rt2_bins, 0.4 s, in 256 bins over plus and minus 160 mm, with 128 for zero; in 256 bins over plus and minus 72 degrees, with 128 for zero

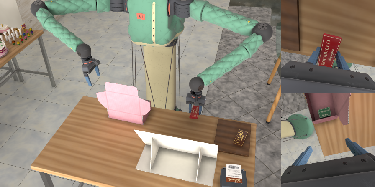R 603 -234 246, 1 17 -99, 100 -3 0, 110. L 607 434 107, 0 0 -100, -2 -100 0, 49. Base. Camera 2028 634 1346, -74 -29 -61, -32 95 -6

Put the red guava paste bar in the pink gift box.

0 128 128 128 128 128 128 0 124 43 140 128 128 128 147 128 128 128
